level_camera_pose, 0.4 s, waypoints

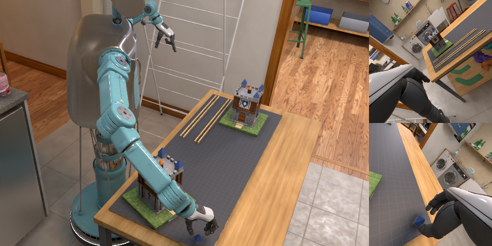R 124 989 802, 0 100 0, 98 0 19, 35, tips 15 22 124, 23 72 126, 6 72 125. L -39 825 1882, 0 100 0, -95 0 31, 64, tips 15 8 124, 15 -100 126, 6 -43 74. Base. Camera 1059, 4 57 82, 100 -7 0
R531747450500600500598500519035t500500500i500500500m500500500 L490706720500600500405500531064t500500500i500500500m500500500 B500500500

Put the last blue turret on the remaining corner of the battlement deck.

R531756450500600500598500519035 Lt500499500i500498500
